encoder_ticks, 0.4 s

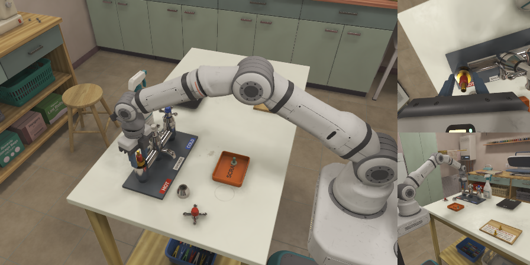R joints -8 54 62 0 63 -160, 750 101 117, 1 0 -100, -20 -98 0, 43. Torso joints 580. Base. Camera 279 728 900, 28 -70 -66, -93 -36 -1
1953,2668,2754,2048,2765,228,43,580,0,0,2048

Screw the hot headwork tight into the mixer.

1954,2667,2756,2049,2764,225,21,580,0,0,2048
